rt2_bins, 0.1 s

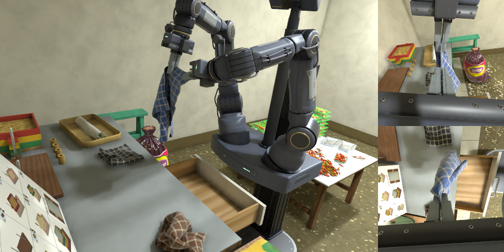R 469 -122 1196, 25 1 -97, -96 -8 -25, 2. L 465 -30 1194, 10 -93 -36, -97 0 -26, 2. Base. Camera 997 675 1390, -57 -72 -39, -80 59 7

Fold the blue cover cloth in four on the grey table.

0 128 127 127 128 127 127 243 129 131 127 131 129 129 254 128 128 128
